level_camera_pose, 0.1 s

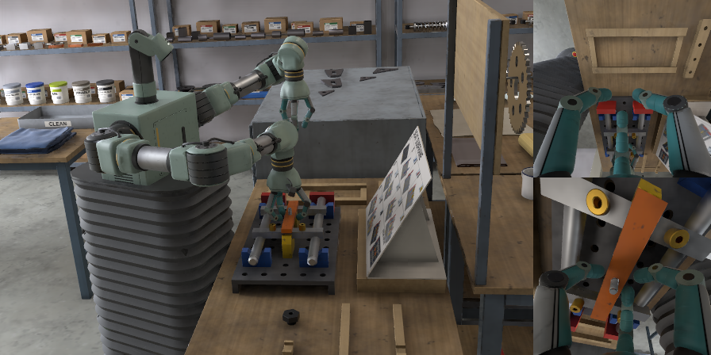R 5 756 1682, 1 100 5, -96 0 29, 34, tips 0 -36 140, 24 12 133, -4 12 131. L 57 597 2038, 0 100 0, 93 0 37, 35, tips 0 26 147, 22 -13 147, -23 -13 147. Base. Camera 867, -2 35 94, 100 7 0
R501689671501600505404500529034t500500500i500500500m500500500 L514649759500600500593500537035t500500500i500500500m500500500 B500500500

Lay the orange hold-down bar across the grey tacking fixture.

R502683669501600505404499527064t500490506i508506507m473509508 L514649759500600500593500537036i499501500
